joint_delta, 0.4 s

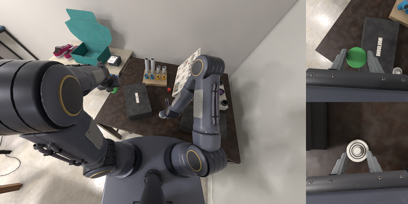R joints -11 60 -4 128 22 -32 -32, 399 -94 76, 40 13 -91, 30 -95 0, 44. L joints -70 28 -81 119 10 28 1, 449 252 341, 40 11 -91, 28 -96 0, 48. Torso joints 589. Base. Head 0 59. Camera 41 0 847, 52 0 -86, 0 -100 0

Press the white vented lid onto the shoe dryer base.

R511527502481490487504500 L501501501500500500500498 B500500500
